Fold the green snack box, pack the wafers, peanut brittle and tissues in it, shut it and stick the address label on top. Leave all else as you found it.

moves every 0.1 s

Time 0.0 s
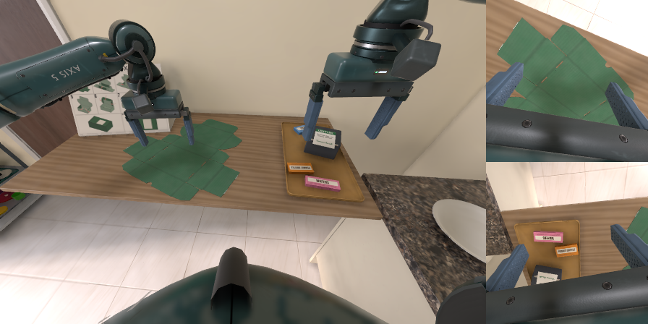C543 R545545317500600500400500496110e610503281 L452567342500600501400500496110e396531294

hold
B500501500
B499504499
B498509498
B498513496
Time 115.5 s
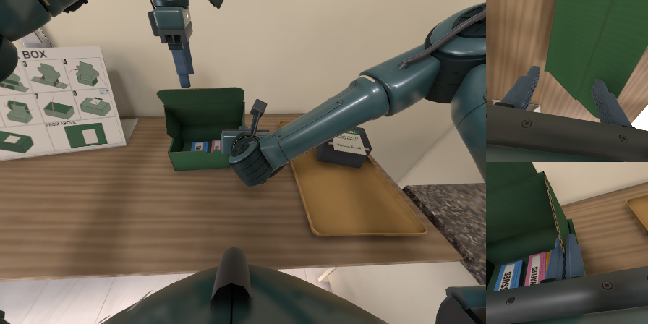C543 R501566358495528596600504504001e568512309 L468534360499600506510506401070e426505300

L498515487498501500500
L498519486495501499500
L500520487493500499492e492506501
L501520488492500499500e495506501
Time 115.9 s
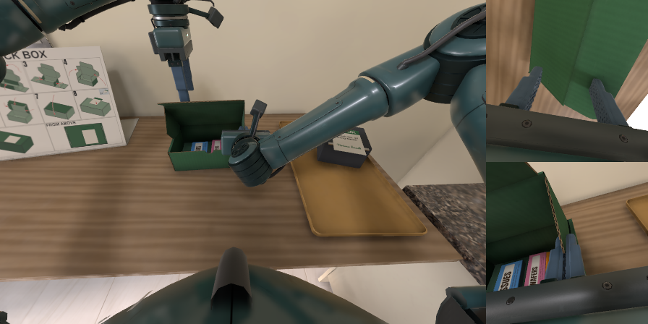C543 R501566358495528596600503504001e568512310 L467542354500600498509498400062e421508300

L501520491494500500488
L500521495
L500522500502500500487
L500520504507500500500
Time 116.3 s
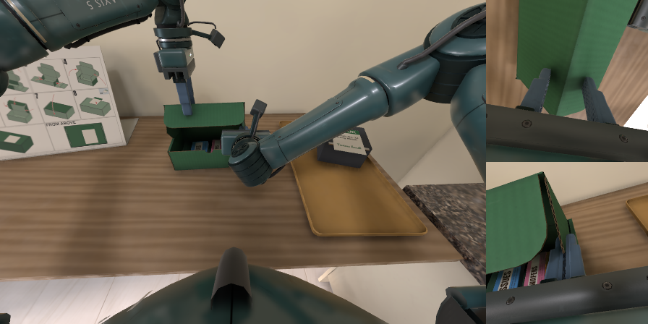C543 R502566358495528596600503504001e568512310 L468550352500600496509496400040e418511300

L499516507512500501483
L499511508516500502500
L499510507517500502500
L499509507517500502500
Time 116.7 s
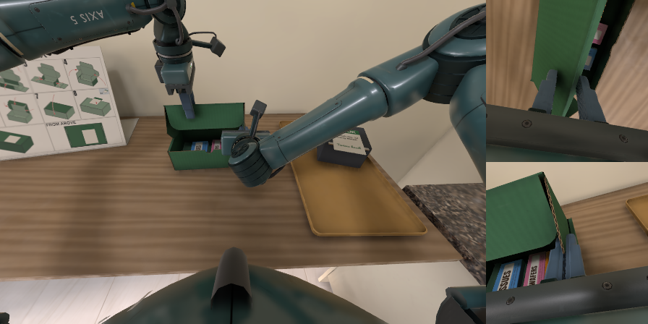C543 R501566358495528596600503504001e567512310 L467552355498598521508521403027e411511298

L499507507516500502500
L499504505510500501500
R500500500499500500515
hold
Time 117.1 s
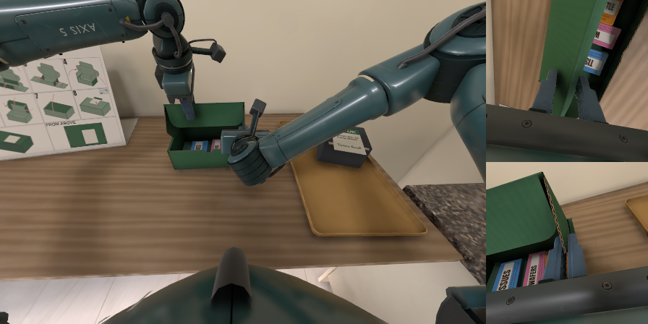C543 R502566358496529596600503503009e567512309 L467553356497594533508533406027e407511295

hold
hold
L500500500
hold
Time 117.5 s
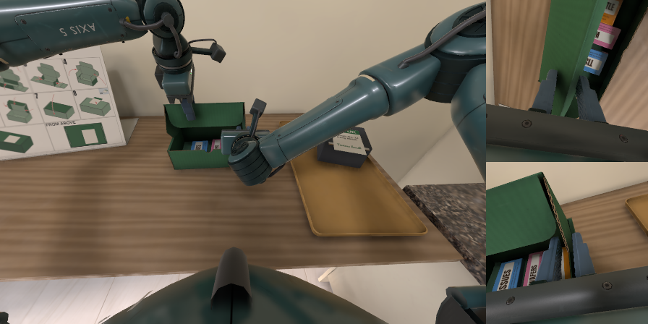C543 R501566358496529596600503504016e568512309 L467553356497595532508533406027e407511295

hold
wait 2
R501501488492500499500 L500501502
R503502476484500499500 L500502502
R503502473482500499500
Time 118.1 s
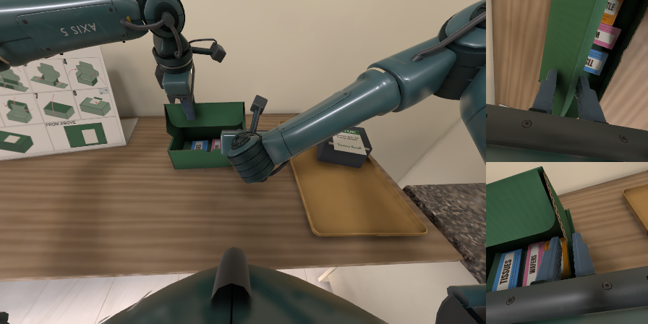C543 R502566353496540592600503503016e570510308 L467553356497594533508533406027e408511296

R505502476483499498500e512488492
R519500488487495498500 L500502501
R534496499491491498510 L500503500501499500500
R535493501494492493500 L501507496506499501500
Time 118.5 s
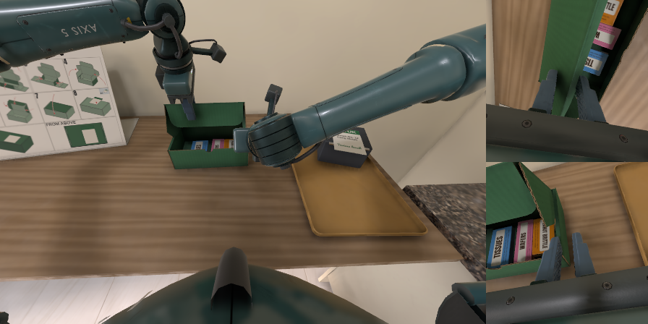C543 R510566347491558581599501510018e585507303 L467553356497594533508533406027e407511295

R526491497495494487500 L501512492511500501503
R519489494496496483500e507481486 L499514490514500501500
R519489493497497483500e501480487 L500515491514500501500
R518489493497497483500 L501515491514500501500
